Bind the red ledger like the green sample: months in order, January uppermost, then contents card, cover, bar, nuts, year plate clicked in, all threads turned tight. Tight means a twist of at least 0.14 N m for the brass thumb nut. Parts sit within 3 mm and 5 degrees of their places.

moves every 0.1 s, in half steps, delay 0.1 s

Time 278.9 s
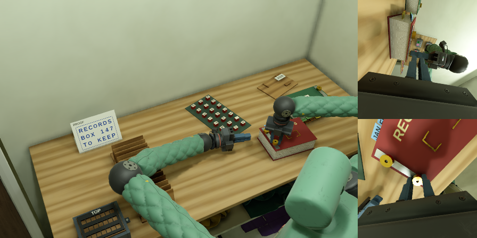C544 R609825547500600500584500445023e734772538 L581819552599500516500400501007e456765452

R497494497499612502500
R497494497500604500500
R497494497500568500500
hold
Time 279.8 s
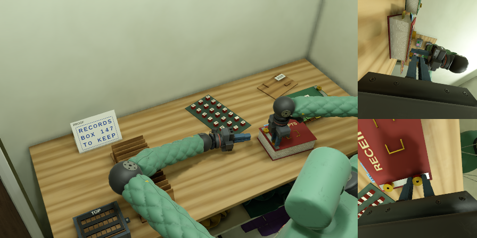C544 R609825547500600500528500404025e734772538 L580820552599500516500400501007e456765452

hold
R499498497500476500500
R499498497500434500500
R501496498500404500500
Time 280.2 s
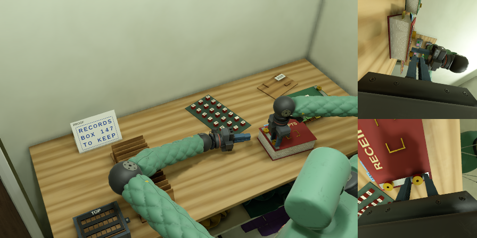C544 R608825547500600500541500409033e734772538 L580820552599500516500400501007e456765452

R501496498502396501500
R499496497502394501500
R499496497500392500500
R499496497500390500500
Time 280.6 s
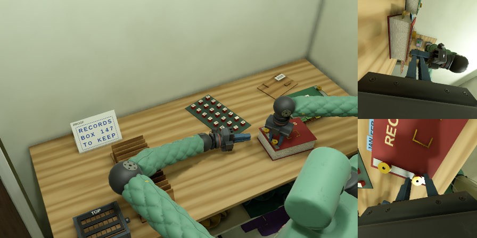C544 R608825547500600500592500461033e734772538 L580820552599500516500400501007e456765452

R501498498502390501500
R502496496502392501500
R502496496500392500500
R499496497500394500500
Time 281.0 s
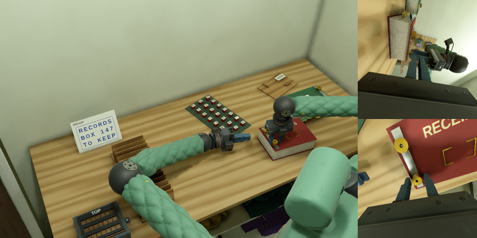C544 R608825547500600500592500539033e734772538 L580820552599500516500400501007e456765452

R499498497500394500500
R499496497502390501500
R499496497502392501500
R501496498500394500500
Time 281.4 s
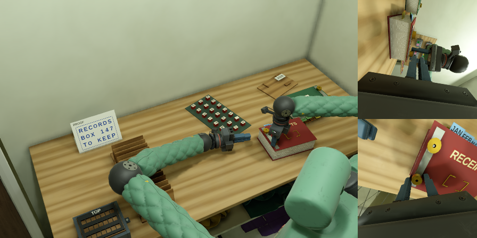C544 R608825547500600500537500593033e734772538 L580820552599500516500400501007e456765452

R501498498500394500500
R499496497500394500500
R500496496500392500500
R500496496500390500500
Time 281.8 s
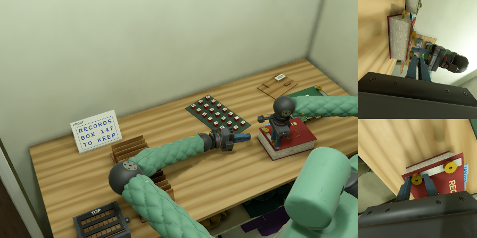C544 R608825547500600500462500593033e734772538 L580820552599500516500400501007e456765452

R501498498502392501500
R501496498502392501500
R501496498500392500500
R499496497500392500500
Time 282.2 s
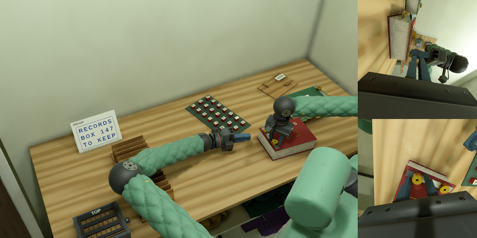C544 R608825547500600500408500538033e734772538 L580820552599500516500400501007e456765452

R499498497500392500500
R500498496501394498500
R502496496501392498500
R501496498500394500500
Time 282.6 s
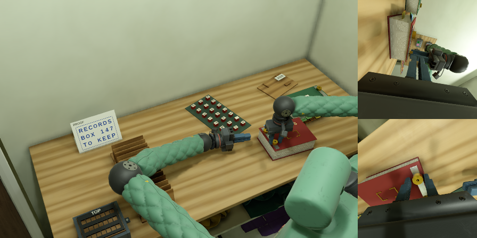C544 R608825547500600500408500461033e734772538 L580820552599500516500400501007e456765452

R499496497500392500500
R499496497500414500500
R499498497500456500500
hold
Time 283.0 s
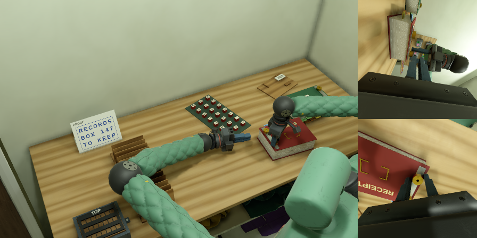C544 R608825547500600500451500413033e734772538 L580820552599500516500400501007e456765452

hold
R501496498500502500467
hold
hold
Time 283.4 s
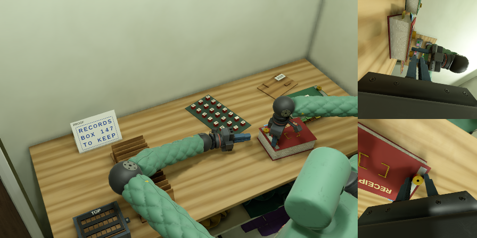C544 R608825547500600499452500412026e734772538 L580820552599500516500400501007e456765452

R499496497502500501500
R501496498502506501500
R501496498500544500500
R501496498500584500500
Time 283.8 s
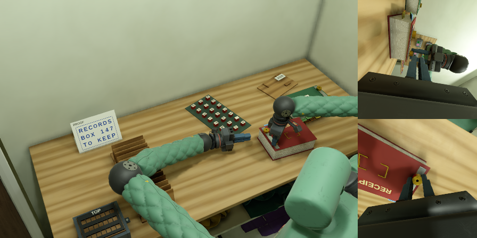C544 R608825547500600500442500419023e734772538 L580820552599500516500400501007e456765452

R501496498500604500500
R501496498500608500500
R501496498500610500500
R501496498500610500500
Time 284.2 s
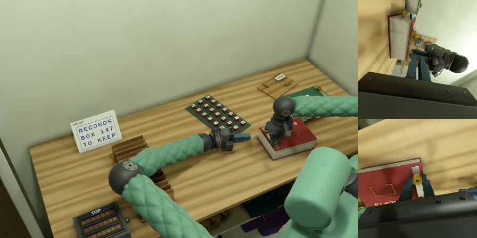C544 R608825547500600500402500481023e734772538 L580820552599500516500400501007e456765452

R501496498500610500500
R501496498500610500500
R501496498500608500500
R501496498500606500500
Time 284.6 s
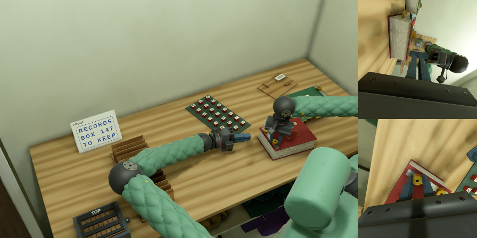C544 R608825547500600500417500556023e734772538 L580820552599500516500400501007e456765452

R501496498500608500500
R501496498500608500500
R501496498500610500500
R502496496500608500500
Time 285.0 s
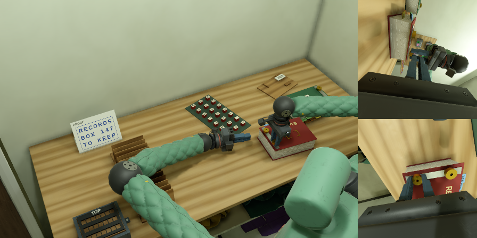C544 R608825547500600500482500598023e734772538 L580820552599500516500400501007e456765452

R502496496500606500500
R502496496500608500500
R502496496500608500500
R502496496500610500500
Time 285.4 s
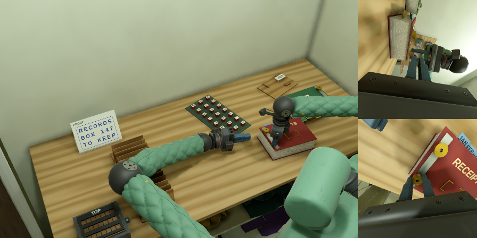C544 R608825547500600500556500583023e734772538 L580820552599500516500400501007e456765452

R502496496500608500500
R502496496500608500500
R502496496500610500500
R502496496500608500500
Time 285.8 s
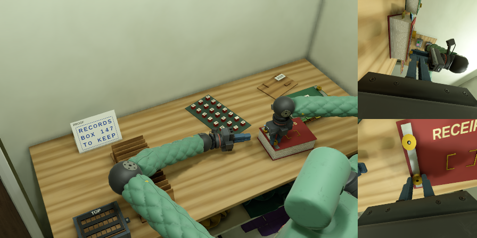C544 R608825547500600500598500519023e734772538 L580820552599500516500400501007e456765452

R502496496500610500500
R500496496500608500500
R500494496500610500500
R500494496500608500500
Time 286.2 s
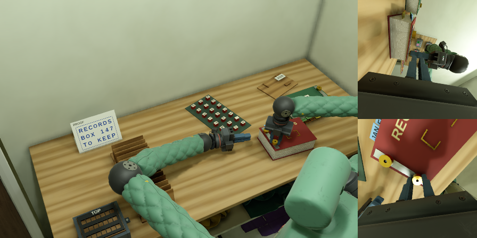C544 R608825547500600500583500444023e734772538 L581820552599500516500400501007e456765452

R500494496500610500500
R500494496500600500500
R499494497500564500500
hold
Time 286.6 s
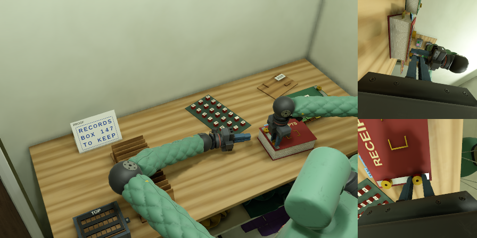C544 R608825547500600500530500405023e734772538 L580819552599500516500400501007e456765452

hold
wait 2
R499494497500500500510
hold
hold
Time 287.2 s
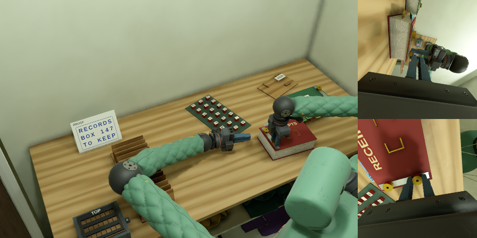C544 R608825547500600500528500404033e733772539 L580819552599500516500400501007e456765452

hold
R502498496502494501500
R502498496502458501500
R501496498500416500500
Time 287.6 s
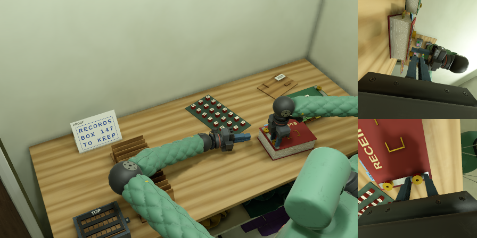C544 R608825547500600500539500408033e734772538 L580820552599500516500400501007e456765452

R501496498500394500500
R501498498500394500500
R500498496500394500500
R499496497500394500500
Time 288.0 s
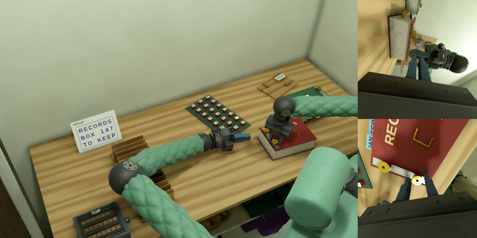C544 R608825547500600500592500462033e734772538 L580820552599500516500400501007e456765452

R499496497500392500500
R501496498500392500500
R501496498500394500500
R501496498502390501500
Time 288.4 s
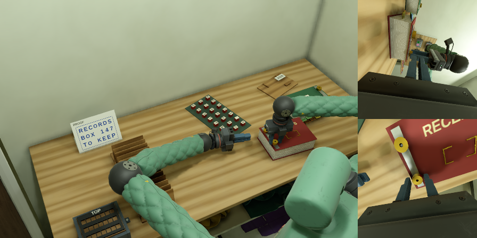C544 R608825547500600500593500538033e734772538 L580820552599500516500400501007e456765452

R500498496502392501500
R500496496500394500500
R499496497500392500500
R501496498500390500500
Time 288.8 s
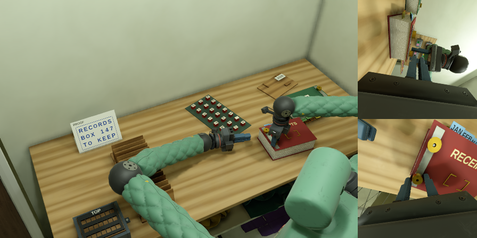C544 R608825547500600500538500592033e734772538 L580819552599500516500400501007e456765452

R501498498500392500500
R499496497500394500500
R499496497500394500500
R501496498500394500500
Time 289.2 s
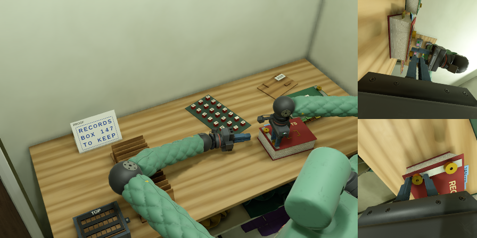C544 R608825547500600500462500592033e734772538 L580820552599500516500400501007e456765452

R501498498500392500500
R500496496500390500500
R500496496500392500500
R501496498500394500500
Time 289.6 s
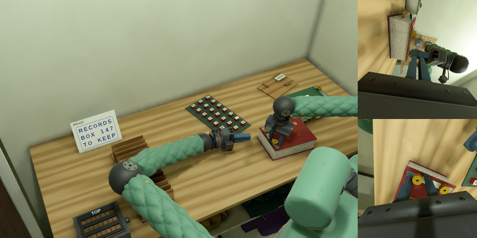C544 R608825547500600500407500538033e734772538 L580820552599500516500400501007e456765452

R501498498500394500500
R499498497500392500500
R499496497500392500500
R499496497500392500500
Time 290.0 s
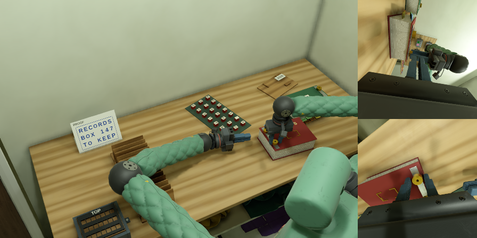C544 R608825547500600500408500462033e734772538 L580820552599500516500400501007e456765452

R501496498500392500500
R502496496500398500500
R502498496502436501500
hold
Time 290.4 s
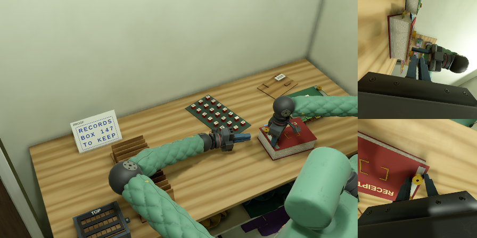C544 R608825547500600500451500413033e734772538 L580820552599500516500400501007e456765452

R499498497500496500500
hold
R499496497500500500467
R501496498
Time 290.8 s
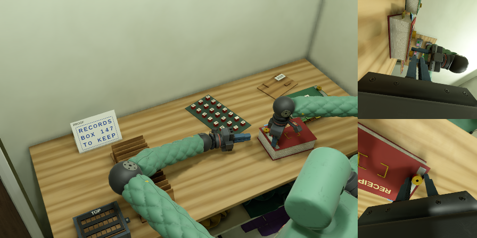C544 R608825547500600500453500412032e734772538 L580820552599500516500400501007e456765452

hold
hold
R501496498500524500500
R501496498500566500500
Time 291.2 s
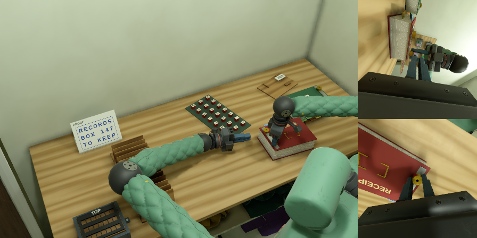C544 R608825547500600500447500415023e734772538 L580819552599500516500400501007e456765452

R501496498500596500500
R501496498500606500500
R501496498500608500500
R501496498500610500500
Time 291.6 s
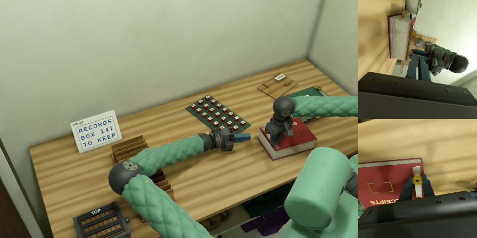C544 R608825547500600500404500472023e734772538 L580820552599500516500400501007e456765452

R501496498500608500500
R501496498500608500500
R501496498500608500500
R501496498500608500500
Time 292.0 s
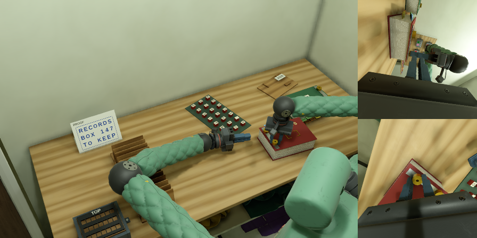C544 R608825547500600500413500549023e734772538 L580820552599500516500400501007e456765452

R501496498500608500500
R501496498500610500500
R501496498500608500500
R501496498500606500500
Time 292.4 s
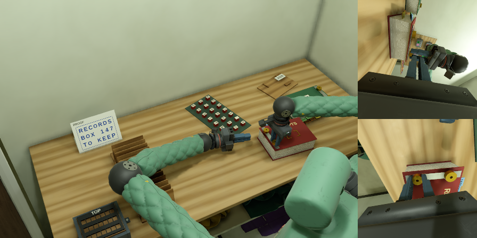C544 R608825547500600500473500596023e734772538 L580820552599500516500400501007e456765452

R501496498500606500500
R501496498500608500500
R501496498500608500500
R501496498500608500500
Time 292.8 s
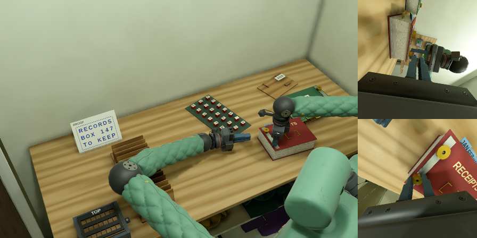C544 R608825547500600500549500587023e734772538 L580820552599500516500400501007e456765452

R501496498500608500500
R501496498500606500500
R501496498500608500500
R501496498500608500500
